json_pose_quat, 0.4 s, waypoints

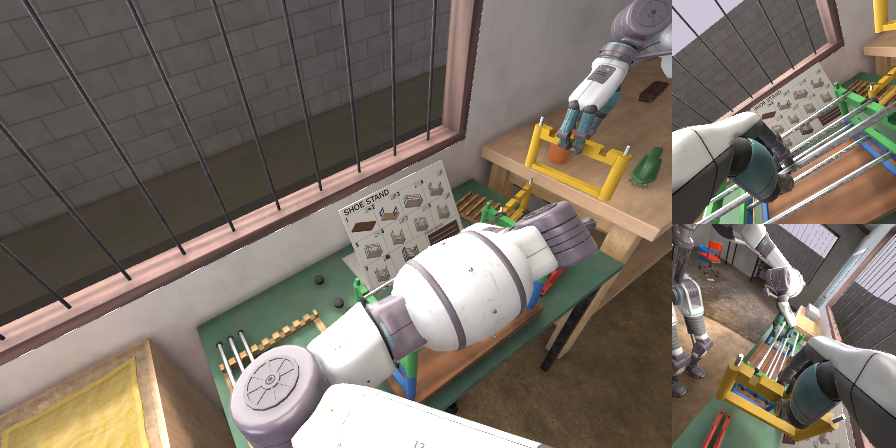R 569 -352 448, -1 3 -100, -1 100 3, 12, tips 21 41 153, 34 74 155, 9 74 154. L 509 0 298, 3 0 -100, -100 -1 -3, 8, tips 22 -43 153, 34 -72 155, 9 -72 154. Base. Camera 211 444 918, 68 -30 -67, -51 -85 -13
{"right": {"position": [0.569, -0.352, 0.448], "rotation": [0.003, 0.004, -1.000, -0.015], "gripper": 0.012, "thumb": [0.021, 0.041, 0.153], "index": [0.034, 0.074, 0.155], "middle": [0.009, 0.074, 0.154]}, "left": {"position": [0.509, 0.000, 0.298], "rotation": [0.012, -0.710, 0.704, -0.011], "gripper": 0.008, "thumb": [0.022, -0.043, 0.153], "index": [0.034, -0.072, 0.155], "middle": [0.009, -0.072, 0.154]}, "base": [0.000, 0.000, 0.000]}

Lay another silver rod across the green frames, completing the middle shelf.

{"right": {"position": [0.570, -0.353, 0.448], "rotation": [0.003, -0.001, -1.000, -0.011], "gripper": 0.000, "thumb": [0.022, 0.052, 0.150], "index": [0.033, 0.067, 0.153], "middle": [0.009, 0.070, 0.153]}, "left": {"position": [0.509, 0.000, 0.294], "rotation": [0.010, -0.707, 0.707, -0.012], "gripper": 0.000, "thumb": [0.022, -0.055, 0.149], "index": [0.033, -0.066, 0.153], "middle": [0.008, -0.066, 0.152]}, "base": [0.000, 0.001, -0.001]}
